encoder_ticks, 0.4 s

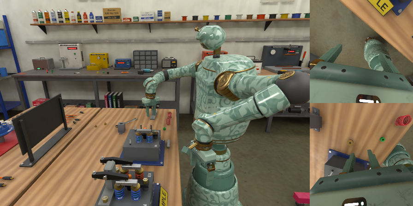R joints 79 37 -84 111 -141 110 99, 424 -136 146, 0 0 -100, -87 -49 -1, 37. L joints 41 112 -70 139 94 -64 70, 223 430 136, 0 -1 -100, 30 -95 1, 110. Torso joints 355. Base. Camera 408 1039 661, -1 -94 -35, -100 2 -1
2942,2467,1093,3314,448,3304,3169,37,2513,3319,1254,3628,3119,1317,2840,110,355,0,0,2048

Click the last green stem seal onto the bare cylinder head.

2810,2571,1063,3451,347,3235,3300,37,2512,3319,1254,3628,3119,1316,2840,110,355,0,0,2048
